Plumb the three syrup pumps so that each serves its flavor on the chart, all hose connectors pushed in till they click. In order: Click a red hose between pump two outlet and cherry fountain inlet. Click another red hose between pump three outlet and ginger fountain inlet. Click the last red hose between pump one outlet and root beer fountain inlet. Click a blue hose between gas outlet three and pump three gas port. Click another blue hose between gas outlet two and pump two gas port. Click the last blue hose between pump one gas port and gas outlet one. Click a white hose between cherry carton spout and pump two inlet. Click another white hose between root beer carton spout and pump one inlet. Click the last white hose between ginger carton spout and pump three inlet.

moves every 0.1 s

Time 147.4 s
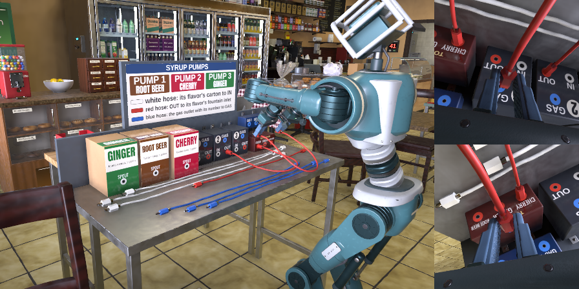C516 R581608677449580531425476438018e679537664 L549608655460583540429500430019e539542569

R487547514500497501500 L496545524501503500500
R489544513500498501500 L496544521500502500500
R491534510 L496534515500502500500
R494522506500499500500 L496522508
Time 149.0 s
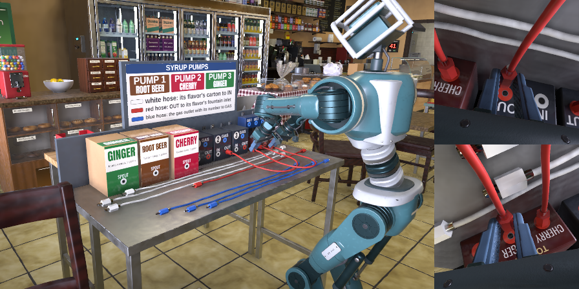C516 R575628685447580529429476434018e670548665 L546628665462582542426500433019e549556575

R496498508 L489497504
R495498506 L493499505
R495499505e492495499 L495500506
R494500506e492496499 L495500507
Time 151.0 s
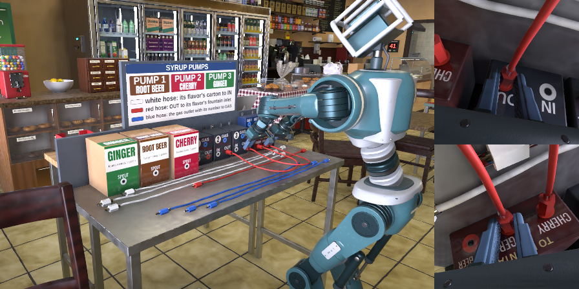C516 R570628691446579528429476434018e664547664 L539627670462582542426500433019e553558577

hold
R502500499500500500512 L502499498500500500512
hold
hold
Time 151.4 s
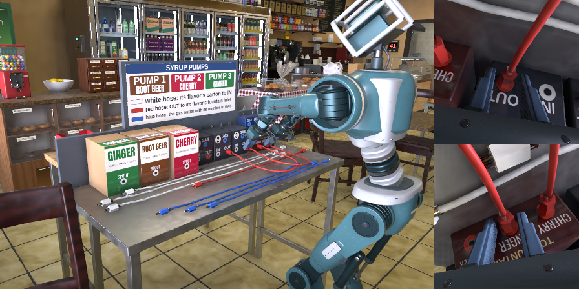C516 R570628691446579528429476434030e664547664 L540627670462582542426500433031e553557576

R500500499
R500499499 L500500500
R503493498500501499500 L502493498500499500500
R507486498500503499500 L504484494500497500500
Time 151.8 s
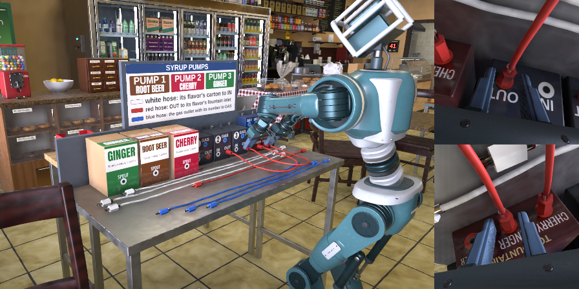C516 R571626690447580529428476435030e665546664 L540625669461582542427500432031e552556576

R513478495500506499500 L502474485500493500500
R519474493500508499500 L498470477499489500500
R517480495500512498500 L489473469499486500500
R512491498499516497500 L482479463499483500500
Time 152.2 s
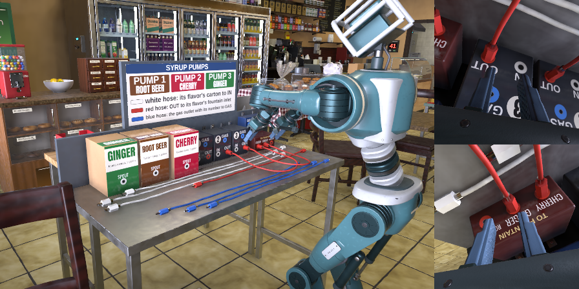C516 R578617688454581536419478446030e672541665 L538613659455582534439500420031e544547572

R509497499499518497500 L476484457500482500500
R510496499500518497500e491494499 L474487454500483500500
R512495498500517497500e491493499 L475491457499483500500
R513496497500517497500e493496499 L478494462499482500500
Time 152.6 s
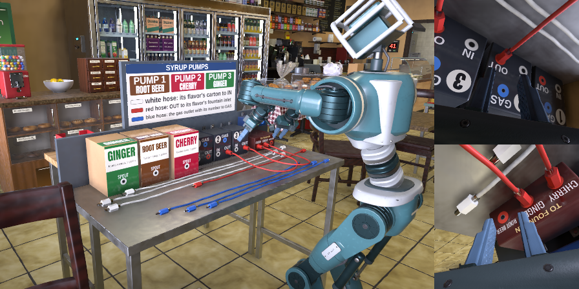C516 R583615687469583546407482470030e669539665 L527608640447582522462500408031e532542562

R514496498500518497500e495499500 L479497464499481500500
R515497497500518496500e494500500 L478500462499480500500
R514496496500517497500e491496499 L476500460500481500500
R514498496500517497500 L476502458500481500500
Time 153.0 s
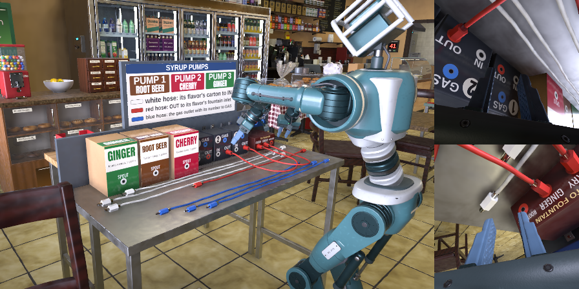C516 R589614686486584553401486495030e666539664 L518608623443582506489500401031e526539554

R514496497500518497500 L475499458500481500500
R514496496499518497500 L476499457499481500500
R514497496499517497500 L476500457499481500500
R513497496500517496500 L475500457500481500500
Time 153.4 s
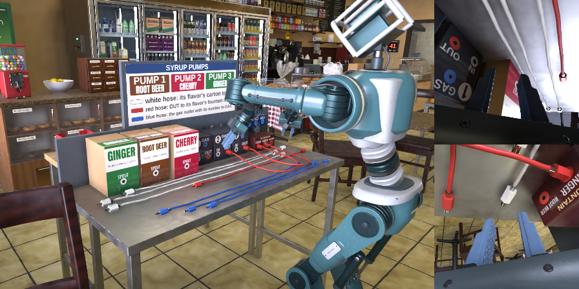C516 R595612684504584554403490522030e663538664 L508607605444582490518500402031e520539543

R512498496500517496500 L475500457500481500500
R512499496500518497500 L476501458499481500500
R512499496500518497500 L479502461499481500500
R511499496500517497500 L482503465500482500500
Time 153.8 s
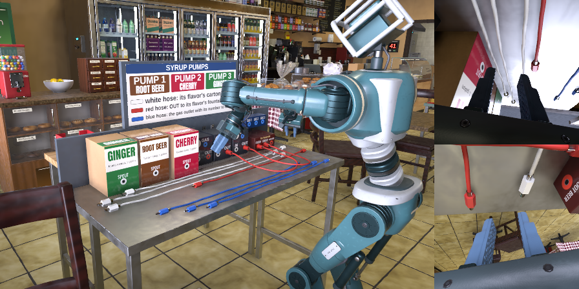C516 R600611683522584550412495547030e659538663 L498608587449582474545500411031e516539532

R510500496500517497500 L482507466500484500500
R512503496499517497500 L481513465500486500500
R519514493499517497500 L482524465500488500500
R525524490500515497500 L484531468500489500500
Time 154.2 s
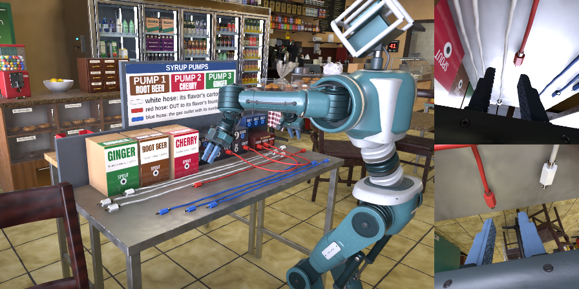C516 R607615680537583542426499567030e656541663 L490616572455582465562500422031e513542522

R521525492500511498500 L488527477499491500500
R512519496500507499500 L492518486500494500500
R505510498500503499500 L497509493
hold
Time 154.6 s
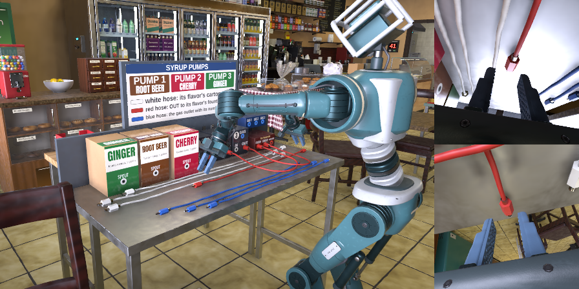C516 R612622678542582539432500574030e657545663 L488622566458582461568500426031e513546519

R500500500500500500500
hold
R500501501500500500494 L500501500500500500494
R503505504 L499505495
R507512507 L496512490
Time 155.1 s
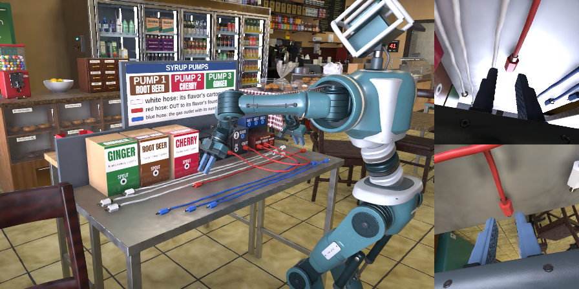C516 R612623679542582539432500574024e657546663 L487623565458582461568500426025e513547518

R511519510 L493519487
R513523511 L490523487
R511520510 L491520489
R507513507 L494513493
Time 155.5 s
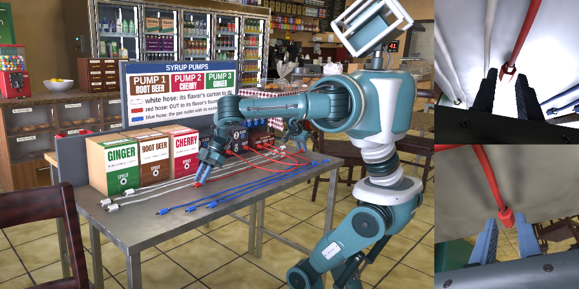C516 R617632683543582539432500574024e660550663 L484632560458582461568500426025e513550516

R503506503 L497506497
L499502499
R500500500
hold
R500500500500501500476 L500500500500500500476
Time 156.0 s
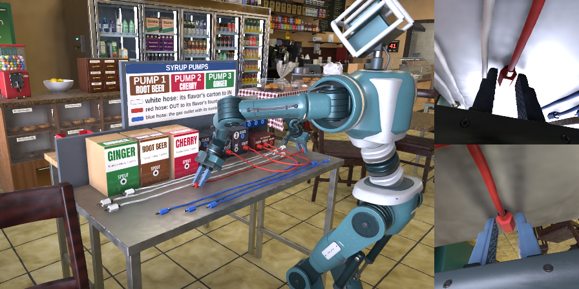C516 R618633684542582539432500574024e660551663 L483634559458582461568500426025e513551515

hold
hold
hold
R500498500 L500498500
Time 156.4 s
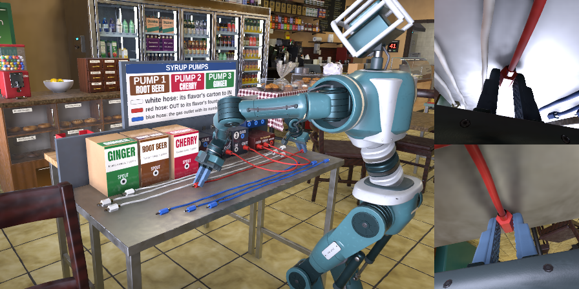C516 R618633684543582539433500574018e660551663 L483634559458582461568500426019e513551515

R499492499 L500491501
R499482499 L501482502
R497467498500499500500 L502467502500501500500
R496455497 L503455503
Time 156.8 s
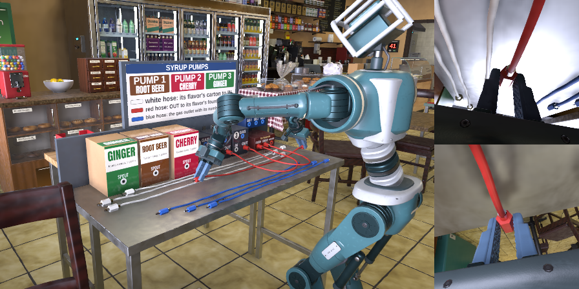C516 R617625683542582539432500574018e662547664 L484626559457582462567500426019e513547513

R495448496500498500500e506471501 L504448504499502500500e498488495
R494447496500497500500e503482500 L504447505499503500500e500475495
R493447497500496500500e504472498 L504447506500504500500
R494448497500494500500e503469497 L505447508500506501500
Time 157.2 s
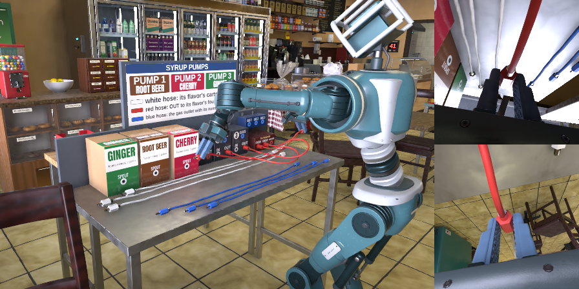C516 R615606682541582540430500571018e664535664 L485606562456582463564500423019e513537510

R493451497500490500500 L506453511499510500500
R493459499500485499500 L507459516499515500500
R494472501500483499500 L509471518500518500500
R494481501500482500500 L509481517500518500500
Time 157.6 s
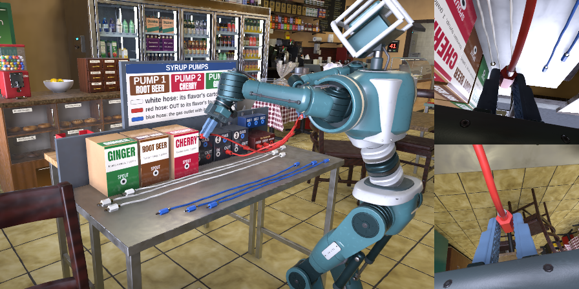C516 R612585681532582548416500555018e668526663 L489585569449582473546500411019e513530509

R495489501500481500500 L508490516500518500500
R495494502500481500500 L509494517500519500500
R496497502500482500500 L509496517500519500500
R496497501500482501500 L509497517500519500500
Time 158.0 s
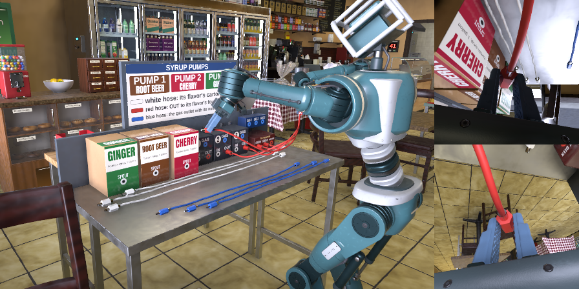C516 R610582682517582555404500529018e674525663 L492582576444582488520499402019e514529509

R496498501500481501500 L510498517500518500500
R495498500500481500500 L510499518500518500500
R494498500500482500500 L510499518500519500500
R494498500500482500500 L511499518500519500500
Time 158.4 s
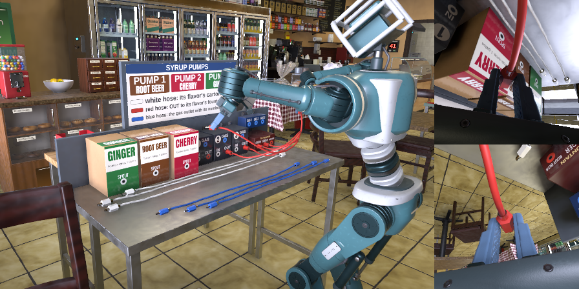C516 R608581682503582558400500505018e681525662 L496581583443582502496499400019e514529509

R494499499500481500500 L512499519501519500500e501496500
R493499498500481500500 L512499520501519500500e501497501
R492499498500482500500 L512499520500519500500
R492501498500482500500e512500498 L512501521500518499500
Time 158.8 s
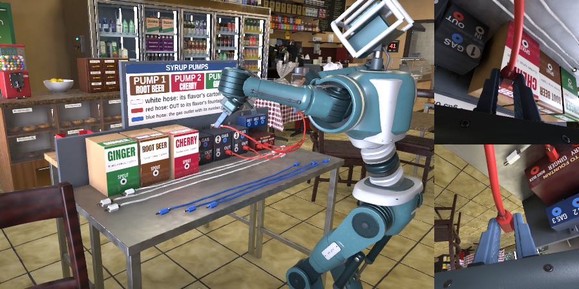C516 R604580681485582556404500474018e687527662 L502581592446582520464500407019e514528509

R491506499500481500500 L512506523500518499500
R488513501500481500500 L510512525500518500500
R485526504500483500500 L507525528500518500500
R482538508500485500500 L503537530500516500500
